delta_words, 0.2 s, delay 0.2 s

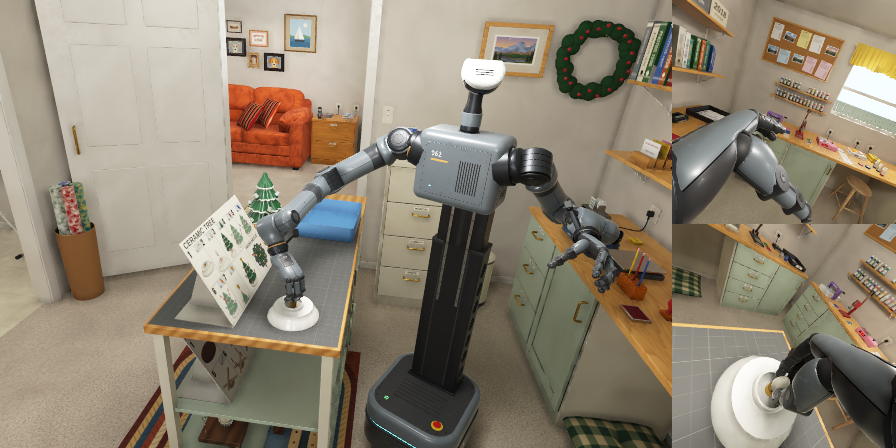R -93 754 1128, 0 100 2, 60 1 -80, 13, tips 16 32 123, 25 63 125, 6 61 124, -13 56 121. L 607 498 900, -75 46 -48, -42 22 88, 96, tips 17 13 122, 29 -106 123, 6 -107 125, -18 -107 121. Base. Camera 836, 2 41 91, 100 -5 0

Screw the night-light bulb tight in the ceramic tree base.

R left 1 down 1 cw 45 tipleft 1 close 13t502515495i499489496m500495498r499501500 L left 1 near 1 tipaway 0 B500500500
